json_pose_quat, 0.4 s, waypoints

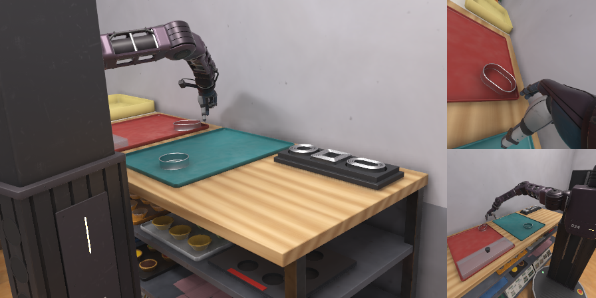R 74 -730 66, 0 0 -100, 58 -81 0, 78, tips 13 -6 105, 20 84 106, 5 85 105, -8 34 55, -18 33 50. Base. Camera -934 542 428, 57 -77 -29, -81 -58 -5
{"arm": {"position": [0.074, -0.730, 0.066], "rotation": [0.002, -0.953, -0.304, -0.001], "gripper": 0.078, "thumb": [0.013, -0.006, 0.105], "index": [0.020, 0.084, 0.106], "middle": [0.005, 0.085, 0.105], "ring": [-0.008, 0.034, 0.055], "little": [-0.018, 0.033, 0.050]}, "base": [0.000, 0.000, 0.000]}

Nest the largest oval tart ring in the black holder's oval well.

{"arm": {"position": [0.073, -0.729, 0.068], "rotation": [0.000, -0.953, -0.304, -0.001], "little": [-0.018, 0.033, 0.051]}, "base": [0.043, -0.011, 0.080]}
